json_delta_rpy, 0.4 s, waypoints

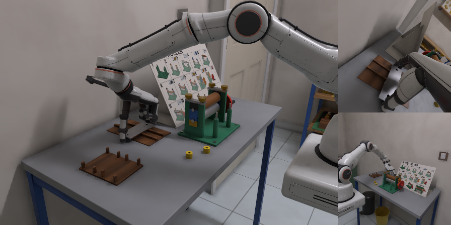R 724 135 23, 0 -2 -100, 2 -100 2, 136, tips 21 -12 176, 34 148 177, 9 147 178, -14 57 85, -30 57 76. Base. Camera 51 881 496, 54 -76 -38, -81 -58 1

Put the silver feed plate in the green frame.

{"arm": {"position": {"x": -0.6, "y": -0.2, "z": 7.9}, "rotation": {"roll": 0.1, "pitch": 0.1, "yaw": 0.0}, "grip": 0.90, "thumb": {"thumb_x": 0.2, "thumb_y": 7.6, "thumb_z": 1.8}, "index": {"index_x": -0.1, "index_y": -4.6, "index_z": 1.6}, "middle": {"middle_x": 0.0, "middle_y": -2.2, "middle_z": 0.2}, "ring": {"ring_x": -0.3, "ring_y": 2.5, "ring_z": -2.7}, "little": {"little_x": -0.3, "little_y": 1.3, "little_z": -1.5}}, "base": {"forward": 0.0, "left": -0.1, "turn_left": 0.0}}
